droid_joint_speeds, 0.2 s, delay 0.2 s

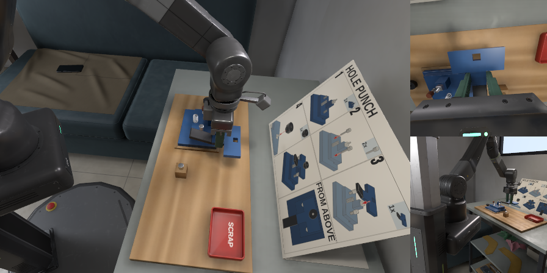R joints 17 49 82 0 49 17, 549 -216 864, 0 0 -100, -56 -83 0, 31. Torso joints 464. Camera 312 -538 1346, 33 55 -77, 87 -48 3

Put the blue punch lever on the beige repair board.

[0.06, 0.26, -0.05, 0.00, -0.21, -0.06, 0.81, 0.000]
